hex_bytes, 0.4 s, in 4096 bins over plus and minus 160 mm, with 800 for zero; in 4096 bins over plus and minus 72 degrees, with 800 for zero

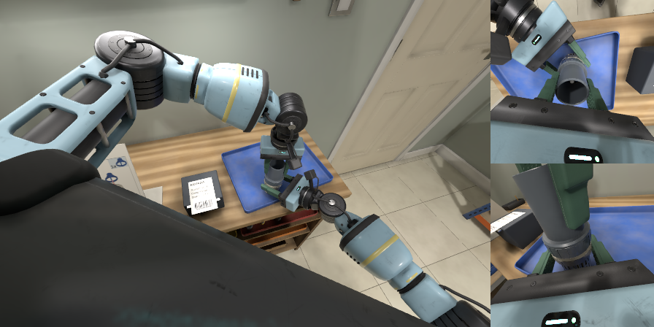R 87 539 352, -75 25 61, 63 0 78, 60. L 96 464 345, -2 100 0, -100 -2 5, 48. Base. Head 23 52. Camera 586, 0 78 62, 100 0 0

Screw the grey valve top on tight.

8008008008008008008C28078027F97FB7FD97B73A800800800800800
